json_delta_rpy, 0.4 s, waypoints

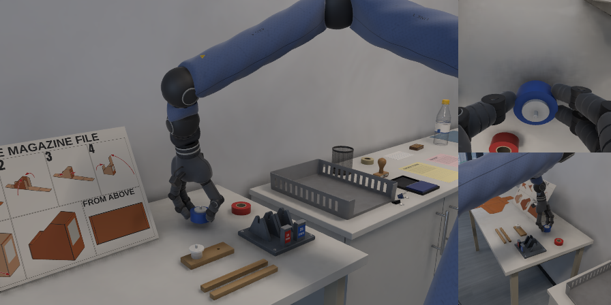R 804 64 42, 11 -22 -97, 94 34 3, 45, tips 0 -34 176, 15 30 177, -15 36 178. Camera -74 678 513, 74 -61 -28, -64 -77 -1

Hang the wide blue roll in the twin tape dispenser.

{"arm": {"position": {"x": -21.9, "y": -20.1, "z": 70.5}, "rotation": {"roll": 23.9, "pitch": 4.1, "yaw": -3.1}, "grip": 0.20, "thumb": {"thumb_x": 0.0, "thumb_y": 14.5, "thumb_z": -4.1}, "index": {"index_x": 0.0, "index_y": -8.0, "index_z": -2.2}, "middle": {"middle_x": 0.0, "middle_y": -13.7, "middle_z": -2.9}}}
